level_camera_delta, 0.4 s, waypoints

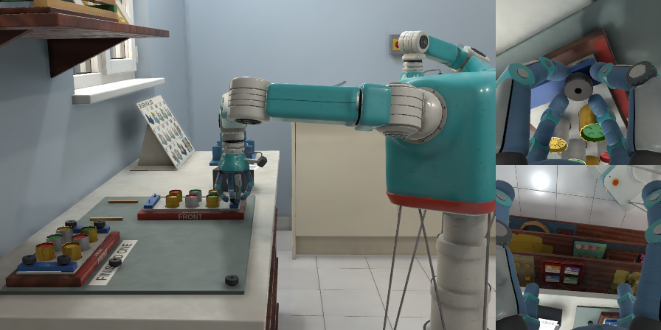R 502 200 1747, 0 100 0, -66 0 -75, 126, tips 0 -73 123, 72 0 123, 0 72 123, -72 0 123. L -44 394 1503, 0 100 0, 29 0 -96, 33, tips 0 23 122, 23 0 122, 0 -23 122, -23 0 123. Base. Camera 457, 0 20 98, 100 2 0

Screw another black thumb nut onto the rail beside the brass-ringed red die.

R500500500 L500494497500500500507t500503501i504500501m500496501r496500500 B500500500
